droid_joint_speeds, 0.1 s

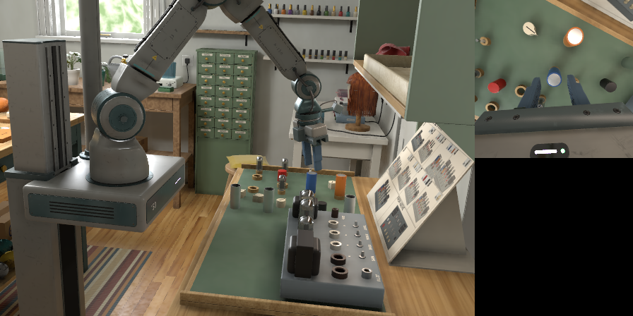R joints -34 31 -11 108 13 32 -17, 536 228 107, 15 9 -98, 52 -85 0, 44. Torso joints 567. Base. Camera 545 -1118 496, -16 95 -28, 98 17 4

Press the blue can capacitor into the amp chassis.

[0.09, 0.18, 0.09, 0.08, 0.07, -0.26, -0.08, 0.60, -0.001, 0.000, 0.000, 0.00]
